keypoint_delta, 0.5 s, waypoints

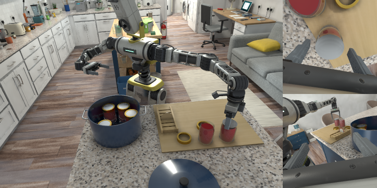R -296 534 1190, 87 0 -49, -49 -1 -87, 104. L 383 631 728, 0 100 0, 58 0 82, 88. Base. Camera 1664, -3 53 85, 100 7 0

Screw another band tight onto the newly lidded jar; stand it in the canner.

R500500498501499503503501502 L492488506506500501494500499 B500500500
